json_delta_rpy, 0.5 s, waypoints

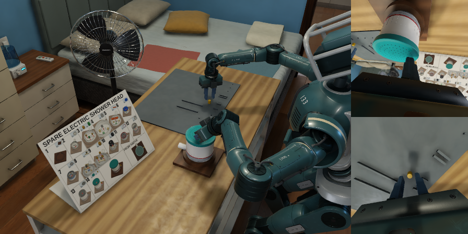R 585 -218 849, 0 1 -100, -69 -72 0, 29. L 455 216 961, 61 -21 -77, 33 95 0, 0. Base. Camera 77 1101 1802, 37 -70 -61, -88 -47 0

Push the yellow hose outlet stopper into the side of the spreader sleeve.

{"right": {"position": {"x": -0.8, "y": -0.3, "z": -21.9}}, "base": {"forward": 0.0, "left": -0.1, "turn_left": 0.0}}
